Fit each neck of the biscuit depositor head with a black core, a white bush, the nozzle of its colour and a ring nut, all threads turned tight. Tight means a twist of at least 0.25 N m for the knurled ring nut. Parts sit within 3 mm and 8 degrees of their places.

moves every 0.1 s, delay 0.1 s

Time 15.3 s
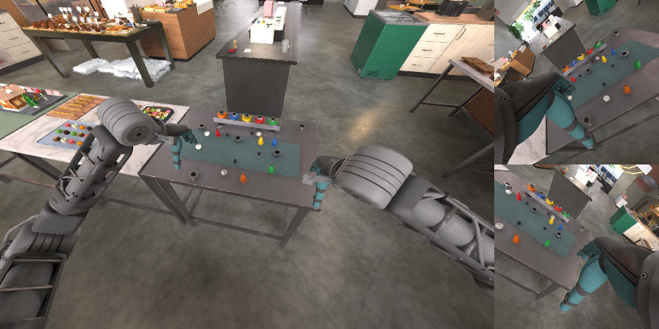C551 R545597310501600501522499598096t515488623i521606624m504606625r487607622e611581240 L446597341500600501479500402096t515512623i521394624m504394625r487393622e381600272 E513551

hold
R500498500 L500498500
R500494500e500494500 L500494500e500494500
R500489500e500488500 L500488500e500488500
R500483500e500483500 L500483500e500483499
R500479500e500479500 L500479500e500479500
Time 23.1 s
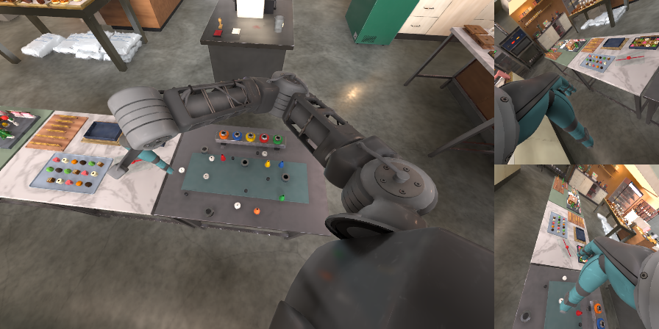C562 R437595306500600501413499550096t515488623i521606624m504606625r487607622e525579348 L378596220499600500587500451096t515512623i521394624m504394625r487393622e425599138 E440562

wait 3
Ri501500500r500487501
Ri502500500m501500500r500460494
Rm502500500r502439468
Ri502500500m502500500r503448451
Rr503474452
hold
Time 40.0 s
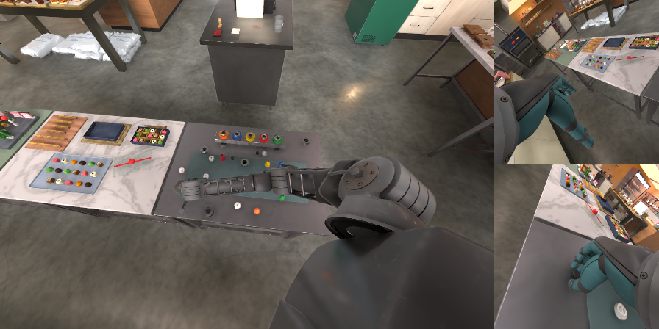C562 R423701316500600502414499551022t515528624i524566625m506565625r490540566e534639310 L378596220499600500587500451096t515512623i521394624m504394625r487393622e425599137 E440562

Rt500504500m500496500
Rt500503500i500496500m500496500
Rt500504500i500496500m500496500
Rt500499500i500496500m500501500
Ri500496500m500501500
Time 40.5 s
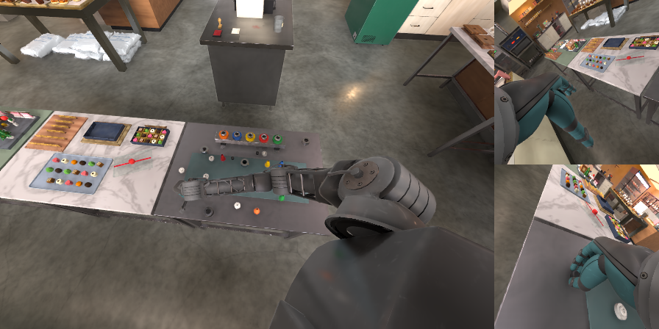C562 R422701316500600502414499551013t515532624i524559625m506561626r490540566e534639310 L378596220499600500587500451096t515512623i521394624m504394625r487393622e425599137 E440562

Ri500496500
Ri500495500
Ri499495500
Rt500502500i499500500m500499500
Rt501507499i499499499m500497499r500500498
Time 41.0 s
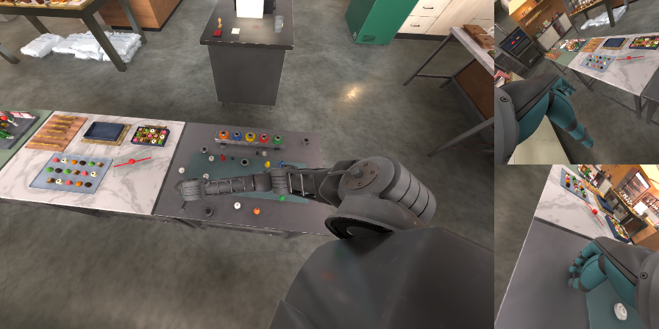C562 R422701316500600502414499551013t515530624i524554626m506562625r490540566e534639310 L378596220499600500587500451096t515512623i521394624m504394625r487393622e425599137 E440562

Ri500499499r500500497
Rm500497499
Rt500505499m500496499r500500497
Rt500506498i499498499m500495498r500500497
Rt500507498i499497499
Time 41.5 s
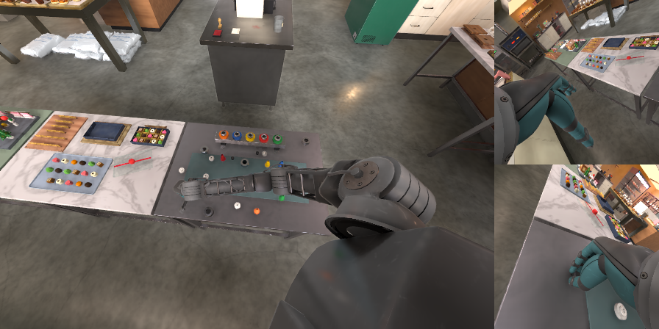C562 R423701316500600502414499551009t516533624i524554625m507561626r490540562e534639310 L378596220499600500587500451096t515512623i521394624m504394625r487393622e425599137 E440562

Rr500500497
Rt500503499i500499500m500497499r500500499
Rt500500501i500501500m500500501r500500501
Rt500498500i500503500m500502500r500500502
Rt500496500i500505500m500505500
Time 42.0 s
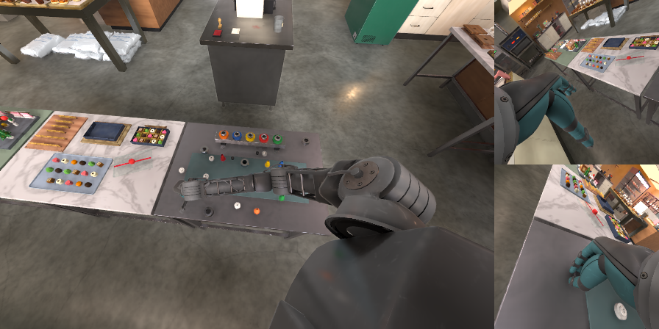C562 R422701316500600502414499551010t516532625i523554625m507561626r490540561e534639310 L378596220499600500587500451096t515512623i521394624m504394625r487393622e425599137 E440562

Rt500492499i500513500m500508499r500500502
Rt500493500r500500503
Rt500497500i500509501m500503500r500500503
Rr500500503
Rm500499500
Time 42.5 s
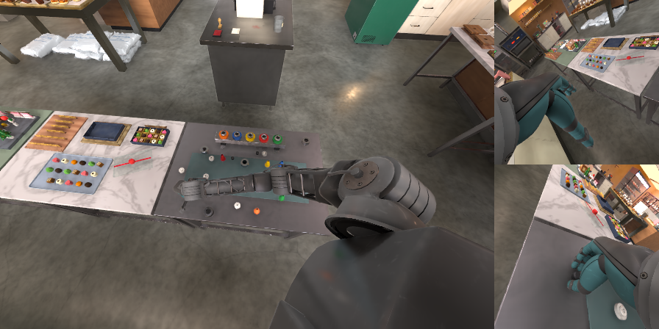C562 R423701316500600502414499551028t516525624i524568626m507569625r490540565e534639310 L378596220499600500587500451096t515512623i521394624m504394625r487393622e425599137 E440562

hold
R500500501
R501500501
R501500502
R502499502t499500500
hold
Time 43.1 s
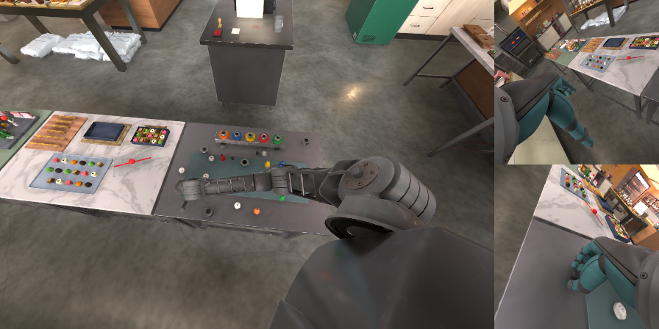C562 R423701317500600502414499551027t516526624i524568626m507568625r490540566e534639310 L378596220499600500587500451096t515512623i521394624m504394625r488393622e425599137 E440562

hold
R500500500
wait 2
Rt500505500i500494500m500495500
hold
Ri500494500m500495500
Rt500504500i500493500m500495500
Rt500504500i500494500m500495500
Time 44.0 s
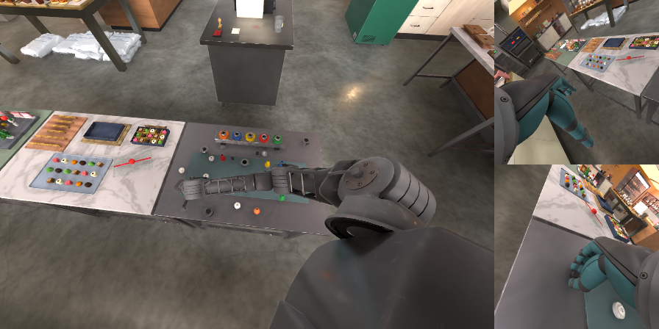C562 R423701317500600502414499551018t515530624i524562626m507564625r490540566e534639310 L378596220499600500587500451096t515512623i521394624m504394625r487393622e425599137 E440562

Rt500504500i500493499m500495500
Rt500499500i500498499m500497500
Rt501505499i499496499m499498499
Rt501510497i499496498m499497498r500500498
Rt502514496i499494498m499496498r500500497
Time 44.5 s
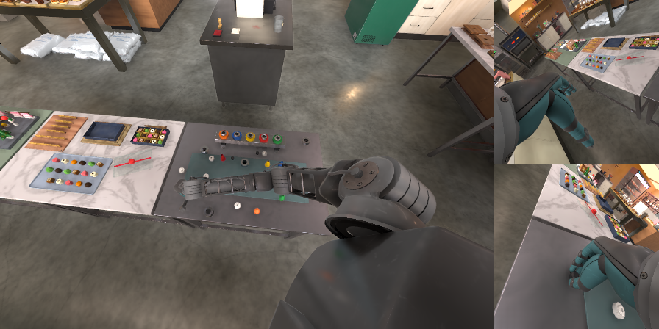C562 R423701317500600502414499551013t515530625i524557626m507559626r490540566e534639310 L378596220499600500587500451096t515512623i521394624m504394625r487393622e425599137 E440562

R500497500m500496498
R501491501500501500500i499493498m500495498r500500497
R504486509500504500500t501512497r500500497
R510482522500509500500
R516481534500513500500r500500497
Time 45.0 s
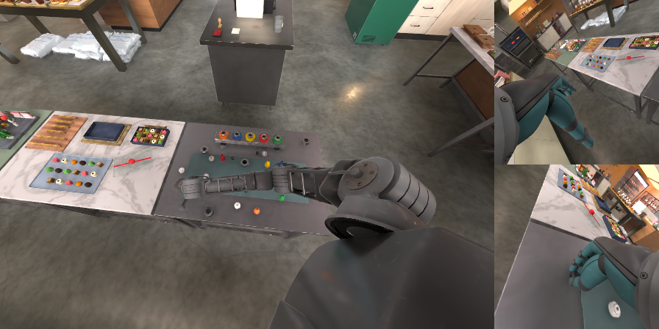C562 R424697318500600501415499553010t515533624i524557626m506559625r490540561e535638311 L378596220499600500587500451096t515512623i521394624m504394625r487393622e425599137 E440562

R521482543500517500500
R523484548500520500500r500501497e513495513
R523485549500520500500e511494513
R523485549500520500500e509495511
R524487549500521500500r500501499e507495510
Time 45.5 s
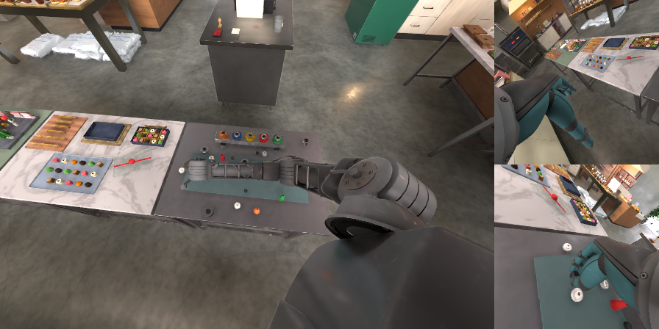C562 R434688341500600501436499576010t515533624i525556626m506559625r490541557e542637317 L378596220499600500587500451096t515512623i521394624m504394625r487393622e425599137 E440562

R524488549500521500500
R524489550501520500500
R524490549501520499500r499501499
R524491549500521499500
R523492550500521500500
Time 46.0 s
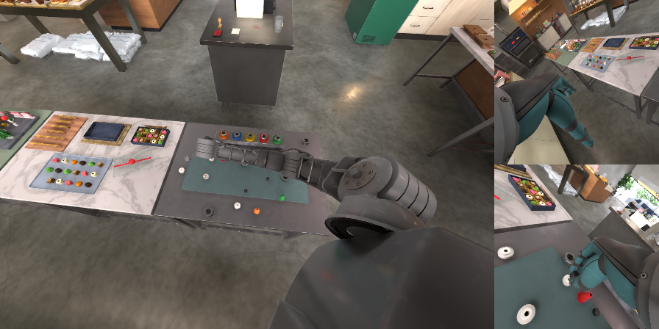C562 R447681368500600501469499595010t515533624i525556626m506559625r490542556e545634322 L378596220499600500587500451096t515512623i521394624m504394625r487393622e425599137 E440562

R523493550501521500500
R524495548501520500500e492489512
R522496546500519500500
R519498540500517500500
R514501530500513500500
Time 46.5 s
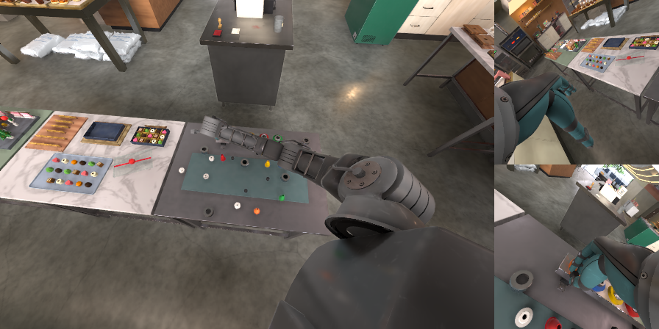C562 R460678394500600501507499600010t515533624i525556626m506559625r489543556e541629327 L378596220499600500587500451096t515512623i521394624m504394625r487393622e425599137 E440562

R509504519501508499500
R506504510501504499500
R502503504
R501502502500501500500
hold
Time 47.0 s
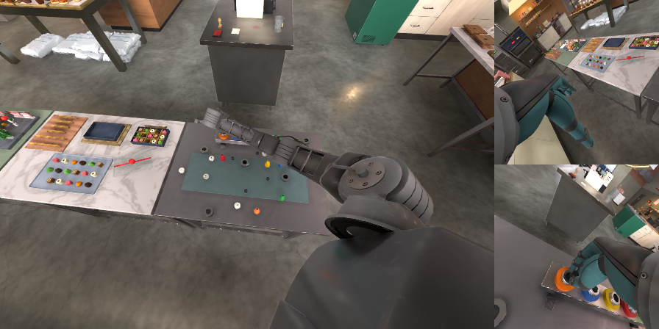C562 R465679404500600501521499598010t515533624i525556626m506559625r489543556e537626329 L378596220499600500587500451096t515512623i521394624m504394625r487393622e425599137 E440562

hold
hold
R498502500
R497504501
R498505501
R500505501
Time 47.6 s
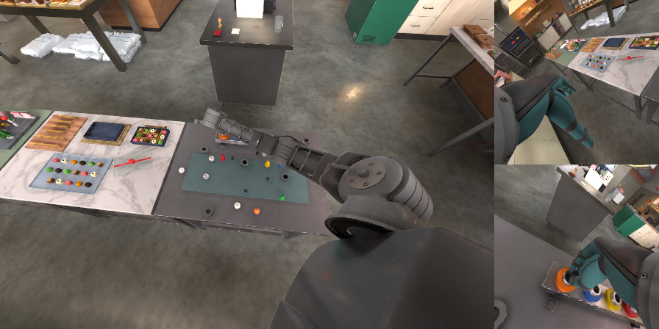C562 R464680404500600501522499598010t515533624i525556626m506559625r489543556e535626329 L378596220499600500587500451096t515512623i521394624m504394625r487393622e425599137 E440562

R500504500
R499503500
hold
hold
hold
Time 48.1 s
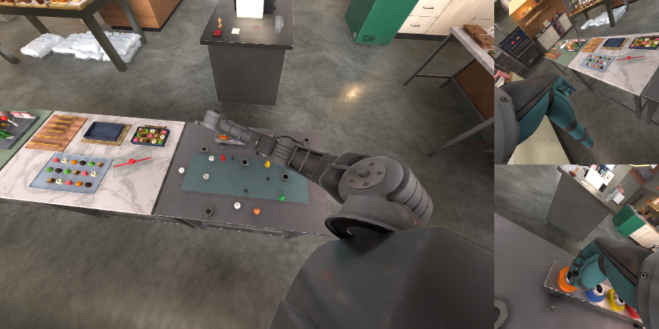C562 R464682405500600501522499598010t515533624i525556626m506559625r489543556e535626329 L378596220499600500587500451096t515512623i521394624m504394625r487393622e425599137 E440562

Rt501506498i499496499m500497499
Rt501500500i500499500m500499500
Rt500498500i500502500m500502500
Rt500496500i500504500m500504500
Rt500491499i501514499m500511499r500499502
Rt500491500i499513500m500510500r501498506
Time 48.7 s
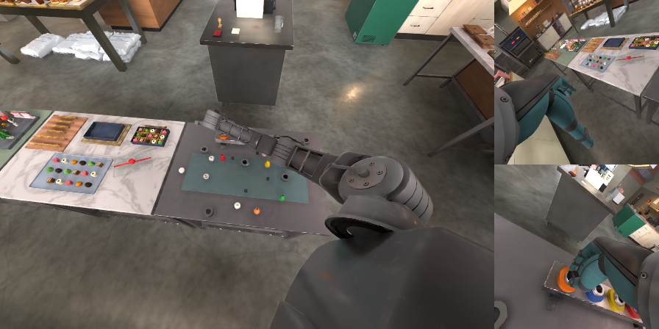C562 R464682405500600501522499598016t515530625i525559626m506562625r489543556e535626329 L378596220499600500587500451096t515512623i521394624m504394625r487393622e425599137 E440562

Rt500496500i499508500m500506500r501497507
Rm500501500r501498506
Rm500499500r500500505
R500499500
R501497500
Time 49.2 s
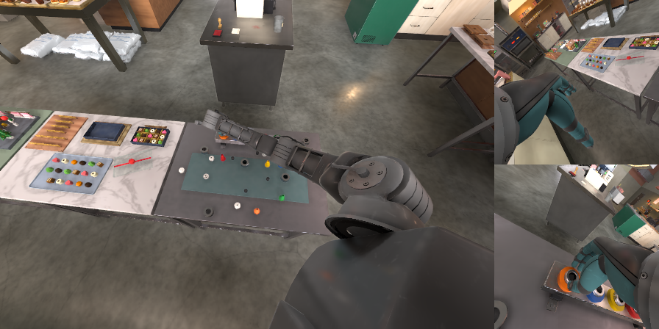C562 R464682405500600501522499598031t515524624i524569626m506570625r490540564e535626329 L378596220499600500587500451096t515512623i521394624m504394625r487393622e425599137 E440562

R501493499r500500501
R503490494
R505489487500499500500
R510495476
R514504465
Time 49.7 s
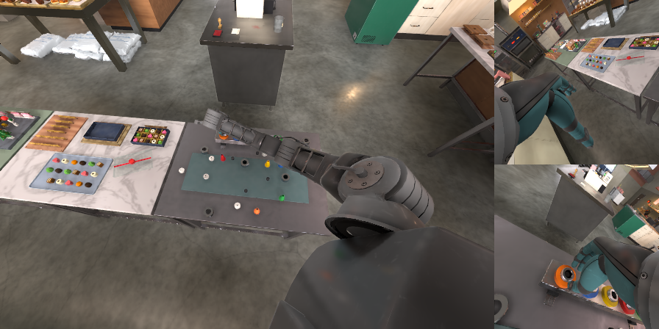C562 R465678401500600501521499598030t515524624i524569626m506569625r490540566e538627329 L378596220499600500587500451096t515512623i521394624m504394625r487393622e426599137 E440562

R516514459
R516521459500499500500e530515487
R516524461
R516526464
R512525469
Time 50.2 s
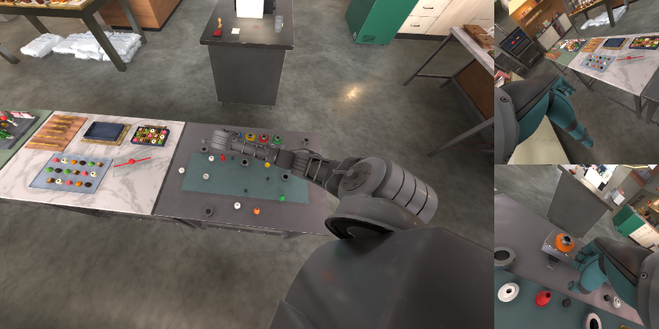C562 R474687380500600502520498598030t515524624i524569626m506569625r490540566e554635322 L378596220500600500587500451096t515512623i521394624m504394625r487393622e425599137 E440562

R508523477
R505519486500499500500
R503516493
R502513498
R500509499
